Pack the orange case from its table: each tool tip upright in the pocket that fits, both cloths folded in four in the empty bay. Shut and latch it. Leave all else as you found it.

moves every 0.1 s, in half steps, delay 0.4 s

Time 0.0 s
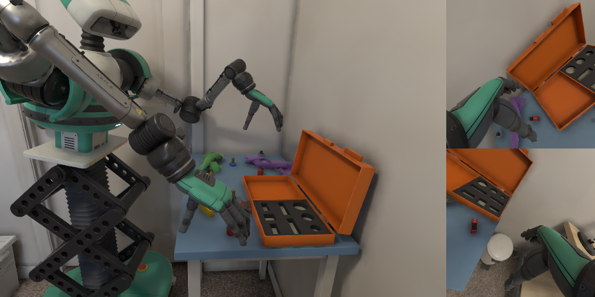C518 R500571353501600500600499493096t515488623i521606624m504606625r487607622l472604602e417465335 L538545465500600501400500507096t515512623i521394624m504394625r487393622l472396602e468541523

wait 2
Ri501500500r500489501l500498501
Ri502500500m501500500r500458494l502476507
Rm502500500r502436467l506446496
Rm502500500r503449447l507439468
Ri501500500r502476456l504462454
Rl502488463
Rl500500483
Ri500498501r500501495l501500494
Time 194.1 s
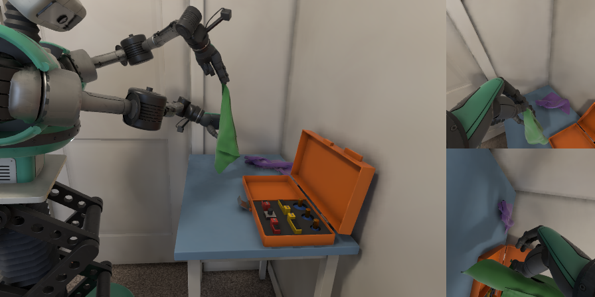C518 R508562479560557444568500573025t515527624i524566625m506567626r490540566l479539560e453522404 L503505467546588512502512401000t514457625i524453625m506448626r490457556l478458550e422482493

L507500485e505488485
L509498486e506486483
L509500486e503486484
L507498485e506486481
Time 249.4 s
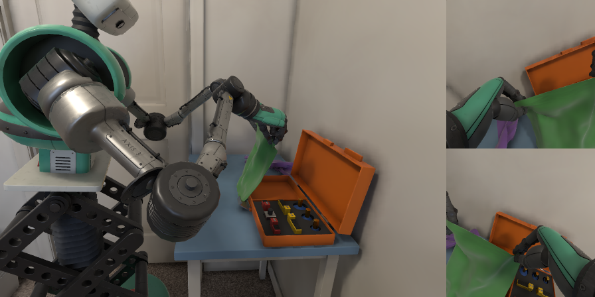C518 R541545427523590536596473508000t514538626i525549625m507551627r490543556l478541551e488544331 L537549475530592473405527485000t514462626i525451625m506448627r490457556l478458551e431557506

R523502497499500494500 L519502496501498492500
R523502497499500492500 L518504498501498492500
R520502499501500492500 L516502498501500492500
R514502498 L510502497
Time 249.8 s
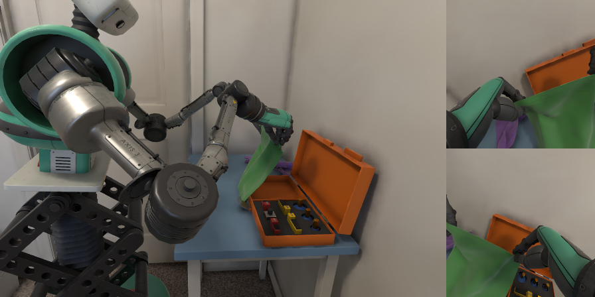C518 R546545426527589537594468508000t514538626i525549625m507551627r490543556l478541551e487544330 L541550474534590474406532486000t514462626i525451625m506448627r490457556l478458551e431558504

R508500499 L506502499500500498500
R504498499500500498500 L504500499500500498500
hold
hold
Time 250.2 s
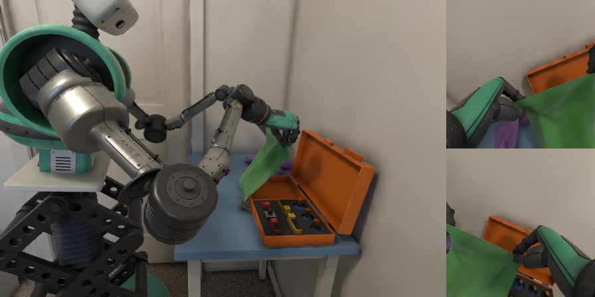C518 R551546426531588537593463508000t514538626i525549625m507551627r490543556l478541551e487544330 L545551474539589475408537486000t514462626i525451625m506448627r490457556l478458551e432559503

hold
hold
hold
hold
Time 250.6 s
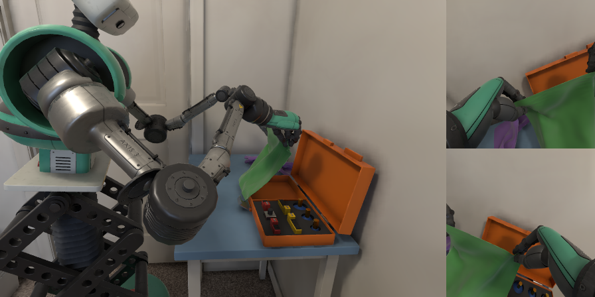C518 R552546426532587537592463508000t514538626i525549625m507551627r490543556l478541551e487544330 L546551473540588475408537486000t514462626i525451625m506448627r490457556l478458551e433559502

R502498500 L502498500
R506496501 L504496501
R510492501 L508496499
R510492499 L508496499
R510492499 L510496499
R510492499 L508496499
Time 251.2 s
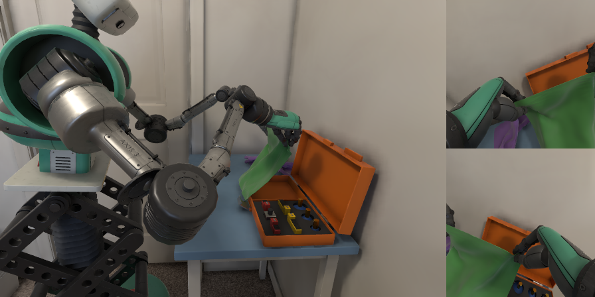C518 R552546426532587537592463508000t514538626i525549625m507551627r490543556l478541551e487544330 L546551473540588475408537486000t514462626i525451625m506448627r490457556l478458551e433559502

R508494499 L508496499
R506494499
R504496501 L504498501
R502498500
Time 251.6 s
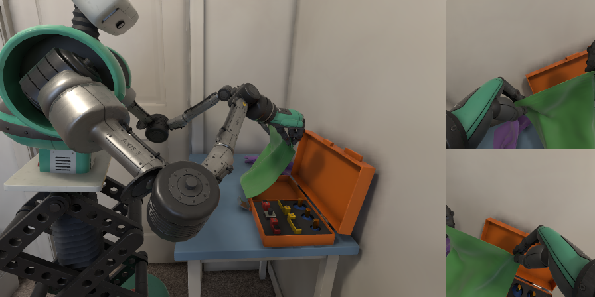C518 R554544426532587537592463508000t514538626i525549625m507551627r490543556l478541551e488543331 L548550473540588475408537486000t514462626i525451625m506448627r490457556l478458551e434558502

L500498500
hold
hold
hold
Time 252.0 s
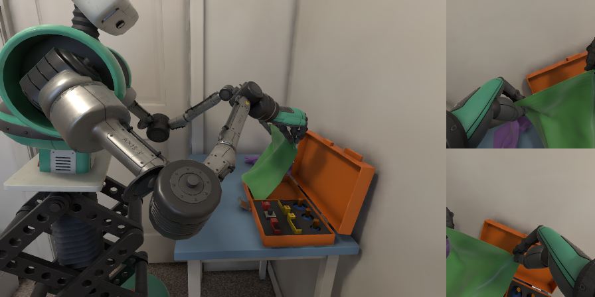C518 R556544426532587537592463508000t514538626i525549625m507551627r490543556l478541551e488543331 L549550473540588475408537486000t514462626i525451625m506448627r490457556l478458551e436557501

hold
hold
hold
hold
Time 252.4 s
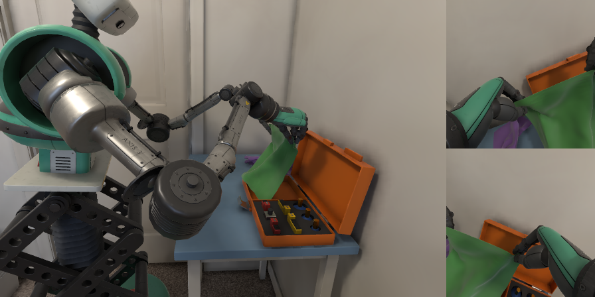C518 R556544426532587537592463508000t514538626i525549625m507551627r490543556l478541551e488543331 L549550473540588475408537486000t514462626i525451625m506448627r490457556l478458551e436557501

hold
hold
hold
hold
L502500500
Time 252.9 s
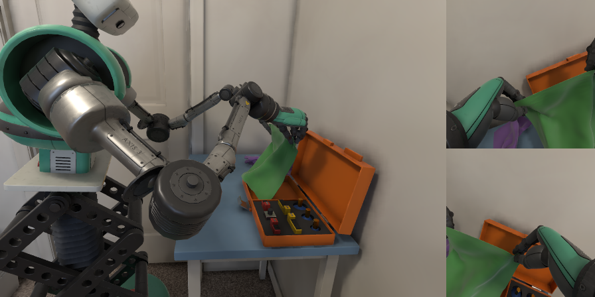C518 R556544426532587537592463508000t514538626i525549625m507551627r490543556l478541551e488543331 L549550473540588475408537486000t514462626i525451625m506448627r490457556l478458551e436557501

R500502498
R500504498 L506500499
R502506498 L508500497
R502506496 L511500495
R502508496 L510500497
R502508496 L512502498
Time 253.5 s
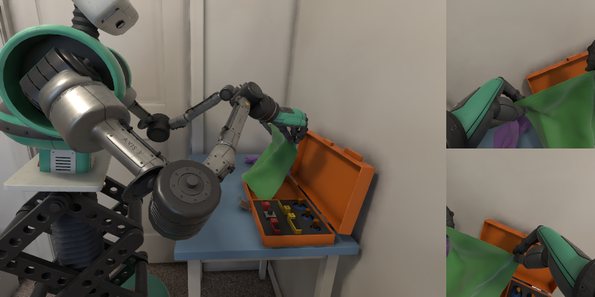C518 R556544425532587537592463508000t514538626i525549625m507551627r490543556l478541551e488543331 L550550473540588475408537486000t514462626i525451625m506448627r490457556l478458551e436557501

R502508498 L510502497
R500506498 L510502497
R501506496 L510500497
R501504496
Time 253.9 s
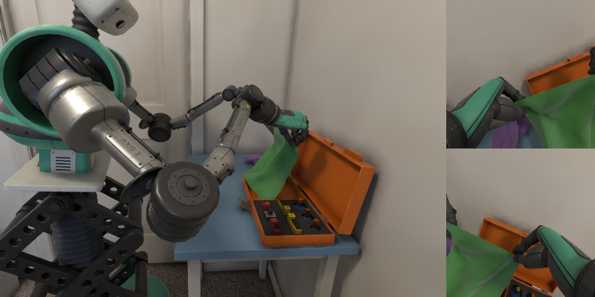C518 R557546425532587537592463508000t514538626i525549625m507551627r490543556l478541551e488543330 L552550473540588475408537486000t514462626i525451625m506448627r490457556l478458551e438557500

R502502498 L504500499
R500500500
hold
hold
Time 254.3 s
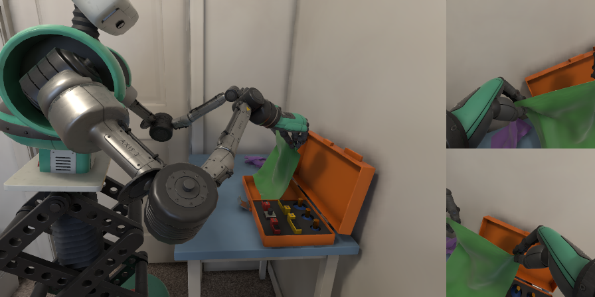C518 R557547424532587537592463508000t514538626i525549625m507551627r490543556l478541551e487544330 L555551472540588475408537486000t514462626i525451625m506448627r490457556l478458551e439556499

R500500500
L498498500
R494494499 L494494499
R488488498 L488490500
R482478496 L480480499
R474470495e503486488 L472472498
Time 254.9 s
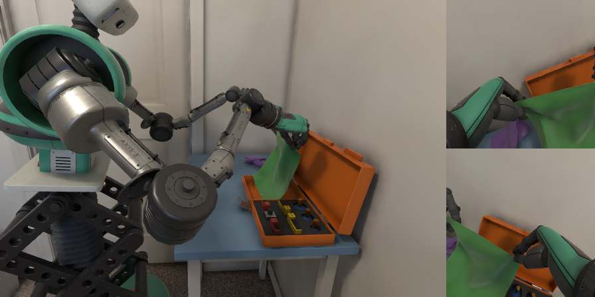C518 R557548424532587537592463508000t514538626i525549625m507551627r490543556l478541551e487544330 L555551472540588475408537486000t514462626i525451625m506448627r490457556l478458551e440556499

R469466494 L466468500
R465468492 L462470499
R463470493 L460472497
R460474495 L458476497
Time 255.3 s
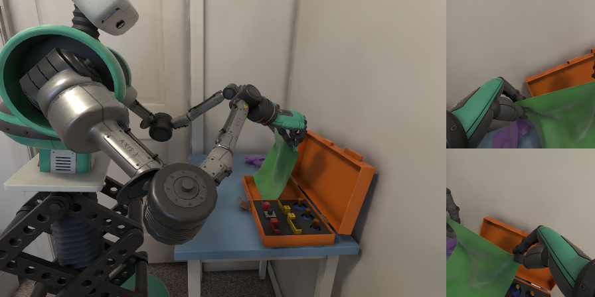C518 R554544424532587537592462507000t514538626i525549625m507551627r490543556l478541551e487543329 L552548472540588475408538486000t514462626i525451625m506448627r490457556l478458551e439556500

R459476493 L458480497
R459478493 L456480496
R459480493 L458482499
R462480495 L462482497
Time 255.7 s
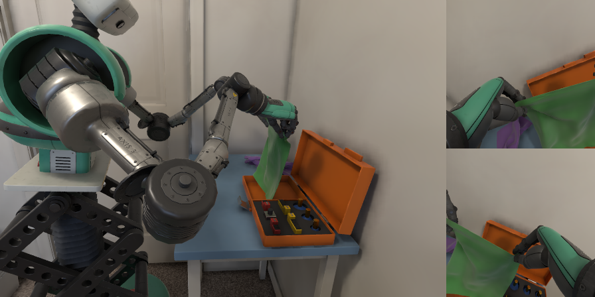C518 R546538422532587537592462508000t514538626i525549625m507551627r490543556l478541551e487541327 L544542471540588475409538486000t514462626i525451625m506448627r490457556l478458551e436556502

R472484496 L470486498
R482490498 L480492499
R490496499 L492496499
hold
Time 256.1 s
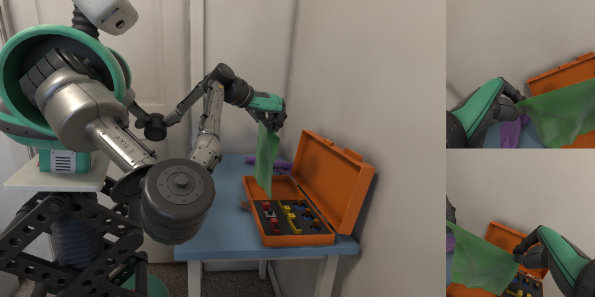C518 R538533421533587537592462507000t514538626i525549626m507551627r490543556l478541551e487540325 L535538471540588475409538486000t514462626i525451625m506448627r490457556l478458551e432557505

hold
hold
hold
hold
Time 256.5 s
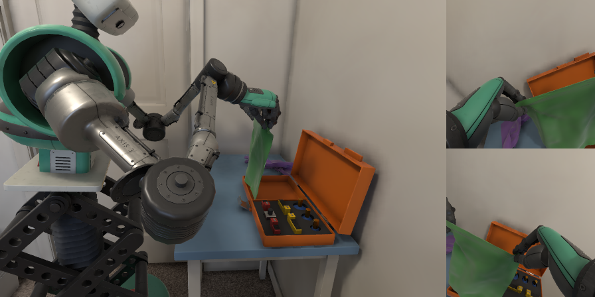C518 R534532420532587537592462507000t514538626i525549626m507551627r490543556l478541551e487540325 L531536470540588475408538486000t514462626i525451625m506448627r490457556l478458551e430558506

hold
hold
hold
hold
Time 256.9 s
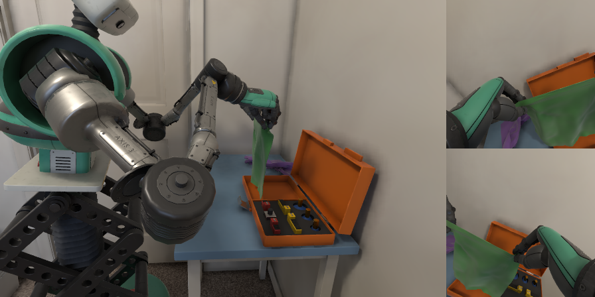C518 R534532420532587537592463508000t514538626i525549626m507551627r490543556l478541551e487540325 L531536470540588475408537486000t514462626i525451625m506448627r490457556l478458551e430558506

hold
hold
hold
hold
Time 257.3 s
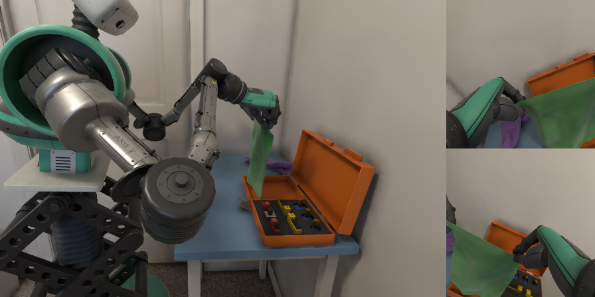C518 R534532420532587537592463508000t514538626i525549626m507551627r490543556l478541551e487540325 L531536470540588475408537486000t514462626i525451625m506448627r490457556l478458551e430558506

hold
hold
hold
hold
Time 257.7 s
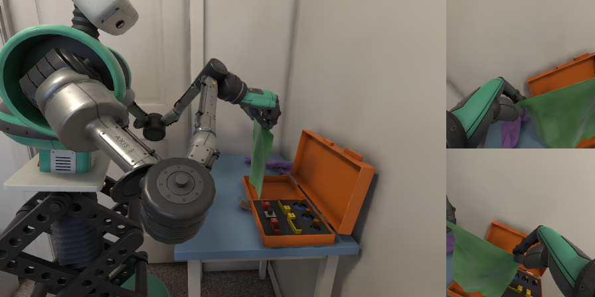C518 R534532420532587537592463508000t514538626i525549626m507551627r490543556l478541551e487540325 L531536470540588475408537486000t514462626i525451625m506448627r490457556l478458551e430558506

hold
hold
hold
hold
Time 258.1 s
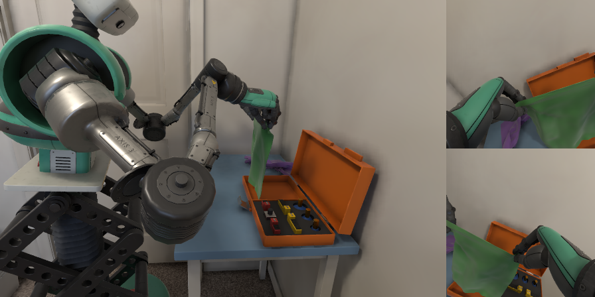C518 R534532420532587537592463508000t514538626i525549626m507551627r490543556l478541551e487540325 L531536470540588475408537486000t514462626i525451625m506448627r490457556l478458551e430558506

hold
hold
hold
hold
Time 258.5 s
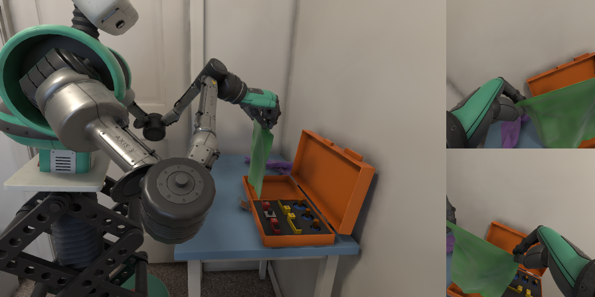C518 R534532420532587537592463508000t514538626i525549626m507551627r490543556l478541551e487540325 L531536470540588475408537486000t514462626i525451625m506448627r490457556l478458551e430558506

hold
hold
hold
hold
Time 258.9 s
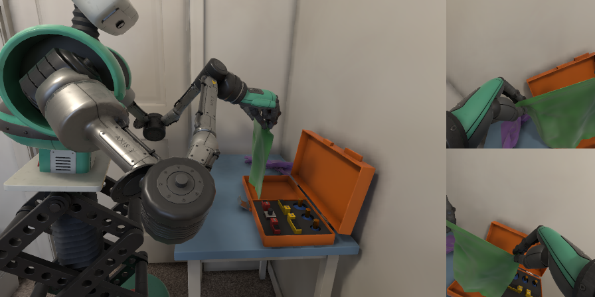C518 R534532420532587537592463508000t514538626i525549626m507551627r490543556l478541551e487540325 L531536470540588475408537486000t514462626i525451625m506448627r490457556l478458551e430558506

hold
hold
hold
hold
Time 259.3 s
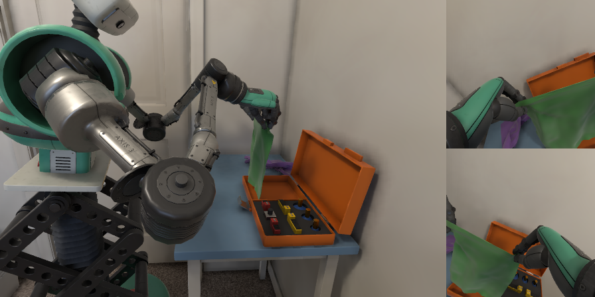C518 R534532420532587537592463508000t514538626i525549626m507551627r490543556l478541551e487540325 L531536470540588475408537486000t514462626i525451625m506448627r490457556l478458551e430558506

hold
hold
R500496500 L498496500
R498482500e490508515 L498482500e498484498
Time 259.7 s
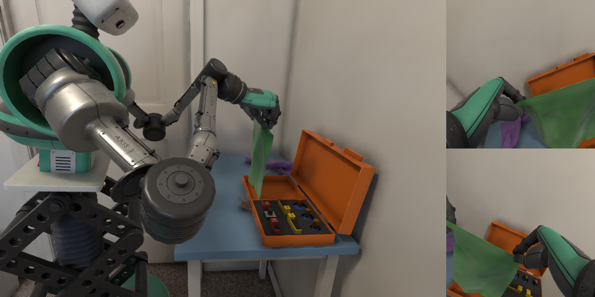C518 R534532420532587537592463508000t514538626i525549626m507551627r490543556l478541551e487540325 L531536470540588475408537486000t514462626i525451625m506448627r490457556l478458551e430558506

R498462500e478512529 L498462500500500498500e495466493
R496450499500500498500e471506537 L498448500e493454489
R496452500e469502536 L496454500e493454489
R500460500500500500500e469500536 L498462500e493456489
R502476500e467504534 L502476500500500502500e491464491
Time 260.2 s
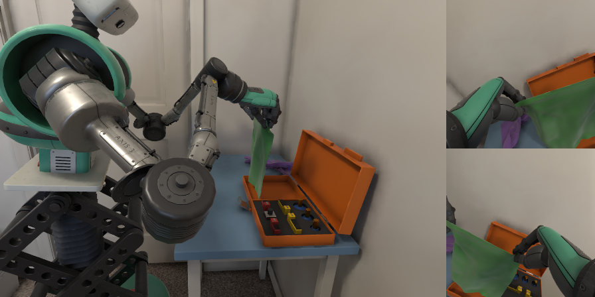C518 R534530420532587537592463508000t514538626i525549626m507551627r490543556l478541551e486541327 L531535470540588475408537486000t514462626i525451625m506448627r490457556l478458551e430557506

R502494500e472516533 L504494500e495484491
R502502500e485518522
hold
R500498500500500500500
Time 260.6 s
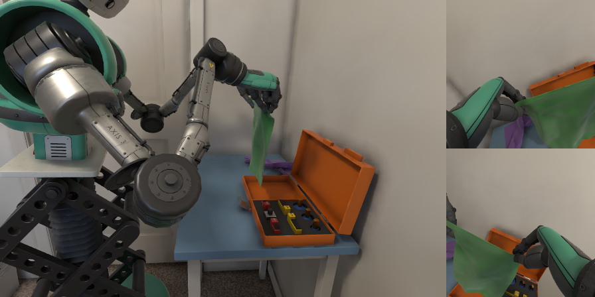C518 R534520420533587537592462508000t514538626i525549626m507551627r490543556l478541551e480541335 L531524470541588475409538486000t514462626i525451625m506448627r490457556l478458551e429547503

hold
hold
hold
R500498500 B497500498
